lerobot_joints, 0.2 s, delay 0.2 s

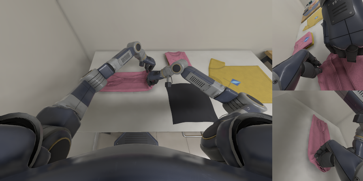R joints 53 64 -91 96 82 -59 -32, 461 -111 859, 0 0 -100, 34 94 0, 0, tips 13 52 119, 19 55 126, 2 54 125, -12 48 122, -28 50 109. L joints -6 67 -56 37 78 -64 -51, 595 -104 858, 0 0 -100, -17 99 0, 1, tips 15 -36 125, 22 -53 126, 1 -51 126, -13 -48 121, -28 -49 109. Torso joints 564. Base. Head 0 60. Camera 101 -2 1408, 50 0 -87, 0 -100 0
{"right_j1.pos": 53.2, "right_j2.pos": 63.7, "right_j3.pos": -91.4, "right_j4.pos": 96.0, "right_j5.pos": 82.2, "right_j6.pos": -59.1, "right_j7.pos": -32.3, "right_grip.pos": 0, "right_thumb_x.pos": 13.4, "right_thumb_y.pos": 52.3, "right_thumb_z.pos": 119.2, "right_index_x.pos": 19.1, "right_index_y.pos": 54.7, "right_index_z.pos": 125.6, "right_middle_x.pos": 2.2, "right_middle_y.pos": 54.3, "right_middle_z.pos": 125.2, "right_ring_x.pos": -12.3, "right_ring_y.pos": 48.2, "right_ring_z.pos": 121.6, "right_little_x.pos": -27.8, "right_little_y.pos": 50.4, "right_little_z.pos": 109.5, "left_j1.pos": -5.9, "left_j2.pos": 67.0, "left_j3.pos": -56.4, "left_j4.pos": 36.7, "left_j5.pos": 77.7, "left_j6.pos": -64.0, "left_j7.pos": -51.1, "left_grip.pos": 1, "left_thumb_x.pos": 15.5, "left_thumb_y.pos": -36.2, "left_thumb_z.pos": 125.4, "left_index_x.pos": 21.7, "left_index_y.pos": -52.9, "left_index_z.pos": 126.4, "left_middle_x.pos": 1.3, "left_middle_y.pos": -50.7, "left_middle_z.pos": 125.8, "left_ring_x.pos": -12.9, "left_ring_y.pos": -47.6, "left_ring_z.pos": 121.3, "left_little_x.pos": -27.9, "left_little_y.pos": -48.6, "left_little_z.pos": 109.3, "t1.pos": 563.9, "forward.pos": 0.0, "left.pos": 0.0, "turn_left.pos": 0.0, "pan.pos": -0.1, "tilt.pos": 60.1}

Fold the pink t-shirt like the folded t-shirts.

{"right_j1.pos": 48.8, "right_j2.pos": 67.5, "right_j3.pos": -88.7, "right_j4.pos": 98.1, "right_j5.pos": 82.7, "right_j6.pos": -60.2, "right_j7.pos": -25.4, "right_grip.pos": 0, "right_thumb_x.pos": 19.4, "right_thumb_y.pos": 70.6, "right_thumb_z.pos": 108.5, "right_index_x.pos": 19.8, "right_index_y.pos": 34.9, "right_index_z.pos": 116.6, "right_middle_x.pos": 4.3, "right_middle_y.pos": 44.0, "right_middle_z.pos": 120.4, "right_ring_x.pos": -12.3, "right_ring_y.pos": 48.3, "right_ring_z.pos": 121.6, "right_little_x.pos": -27.8, "right_little_y.pos": 49.9, "right_little_z.pos": 109.5, "left_j1.pos": -1.1, "left_j2.pos": 68.0, "left_j3.pos": -56.0, "left_j4.pos": 43.0, "left_j5.pos": 77.3, "left_j6.pos": -68.7, "left_j7.pos": -48.7, "left_grip.pos": 0, "left_thumb_x.pos": 19.5, "left_thumb_y.pos": -76.0, "left_thumb_z.pos": 105.3, "left_index_x.pos": 18.5, "left_index_y.pos": -28.7, "left_index_z.pos": 115.6, "left_middle_x.pos": 4.7, "left_middle_y.pos": -39.6, "left_middle_z.pos": 119.9, "left_ring_x.pos": -12.7, "left_ring_y.pos": -48.1, "left_ring_z.pos": 121.1, "left_little_x.pos": -27.9, "left_little_y.pos": -48.6, "left_little_z.pos": 109.3, "t1.pos": 563.5, "forward.pos": 0.0, "left.pos": 0.0, "turn_left.pos": 0.0, "pan.pos": 0.0, "tilt.pos": 59.9}
